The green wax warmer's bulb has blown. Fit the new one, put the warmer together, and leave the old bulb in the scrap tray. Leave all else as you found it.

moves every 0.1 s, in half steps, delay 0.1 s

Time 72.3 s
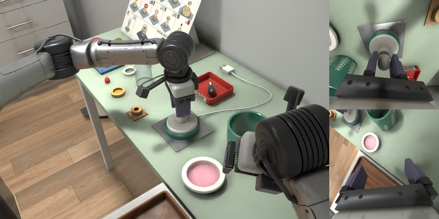C540 R534614339495588548597516480094e549624253 L502645416500600500464500593032e423608434

L500500500498390500500
L500500500500390500500e500508498
L500500500500390500500
L500500500500388500500
L500500500500388500500
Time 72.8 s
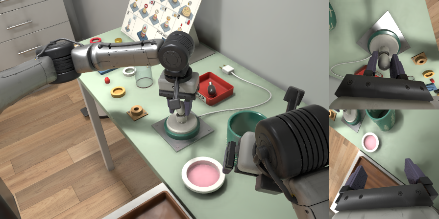C540 R534614339495588548597516480094e549624253 L502645416500600500402500519032e424611433

L500500500500390500500
L500500500500390500500e501510496
L500500500500396500489
L500498500500432500500
L500500500500480500500
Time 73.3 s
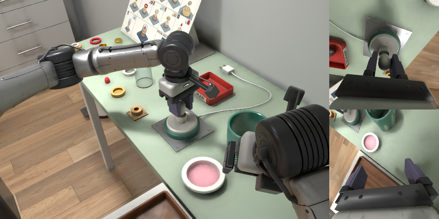C540 R534614339495588548597516480094e549624253 L503645416500600500428500431032e424614432

L500500500500540500500
L500500500500586500500
L500502500500610500493
L500502500500614500500
L500502500500614500500e497480508
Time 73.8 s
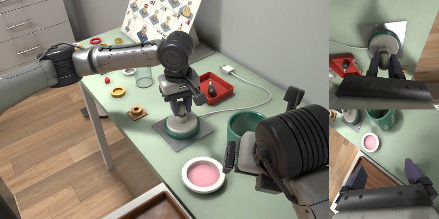C540 R534614339495588548597516480094e549624253 L502645416500600500402500481025e424613432

L500502500500614500500
L500502500500612500500
L500502500500614500500
L500504500500614500500
L500504500500614500500
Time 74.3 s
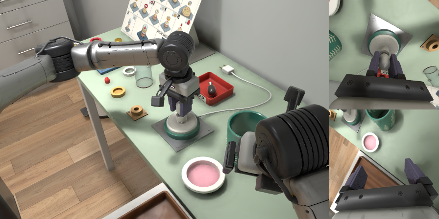C540 R534614339495588548597516480094e549624253 L503645416500600500433500574025e424609434

L500504500500614500500e499486504
L500504500500614500500
L500506500500612500500
L500506500500612500500
L500506500500614500500
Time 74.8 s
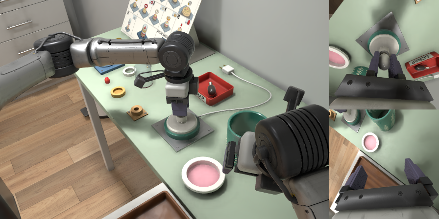C540 R534614339495588548597516480094e549624253 L503645416500600500529500596025e424606434

L500506500500614500500e497486504
L500506500500614500500
L500506500500614500500
L500506500500614500500
L500506500500614500500
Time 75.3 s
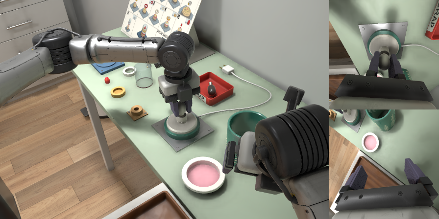C540 R534614339495588548597516480094e549624253 L503645416500600500597500524025e423603435

L500506500500614500500
L500506500500614500500
L500504500500616500500e500488502
L500504498500610500500
L498504498500570500505
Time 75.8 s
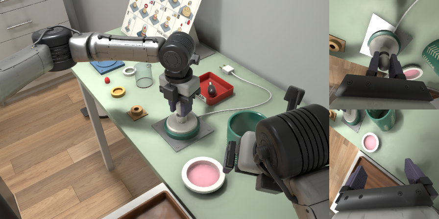C540 R534614339495588548597516480094e549624253 L503645416500600500572500430026e423602436

L498504500500528500492
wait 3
L498504500500502500504
hold
hold
L498504500500500500510
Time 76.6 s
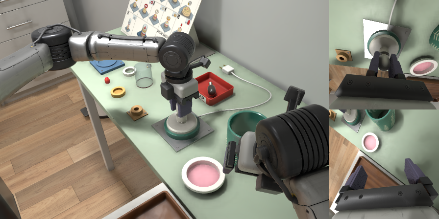C540 R534614339495588548597516480094e549624253 L503646416500600500555500417025e423601436

L498504500500500500509
hold
L502498500
hold
hold
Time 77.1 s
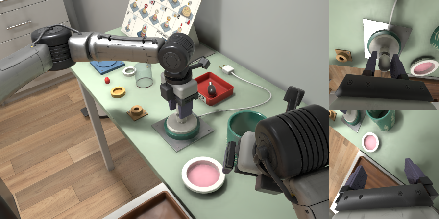C540 R534614339495588548597516480094e549624253 L502646416500600500555500417035e423601436

hold
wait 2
L500478500
L502452498500502498500
L519426493503508492500
L541418484506514485500
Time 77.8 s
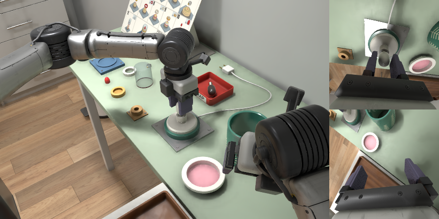C540 R534614338495588548597516480094e549624253 L503641416500600500555500416034e423599436

L569436470509518479500
L591462459509520477500
L602484454509522477500e573494472
L602496454509520477500e569498470
L589502461509518481500e561498471
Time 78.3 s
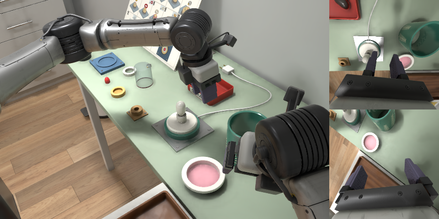C540 R534614339495588548597516480094e549624253 L521627407518598506540498408034e437594432

L574504466508514485500e553502471
L554502478508510487500
L537504485505506491497
L521502493503504494497
L511500494502502498497
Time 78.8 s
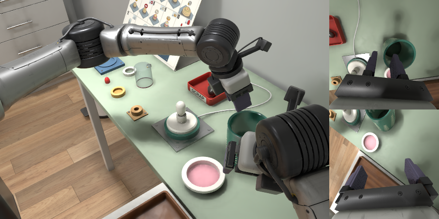C540 R534614339495588548597516480094e549624253 L539628400532594509529500404034e449594425

hold
hold
hold
hold
hold
L500518502
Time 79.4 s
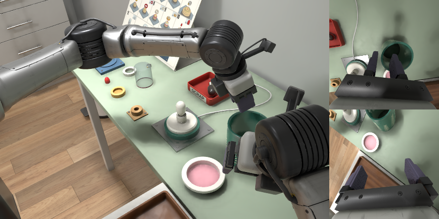C540 R534614339495588548597516480094e549624253 L540628399532594510528501404031e450594425

L500536502
L498548502
L498548500
L498546502
L500536502
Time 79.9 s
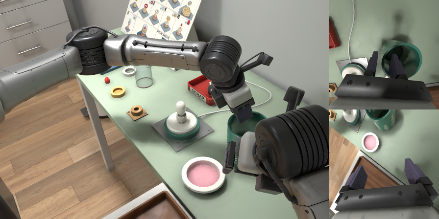C540 R534614339495588548597516480094e549624253 L540638399532594510528501404031e449599424

L500520502
hold
hold
L500500500500500500469
hold
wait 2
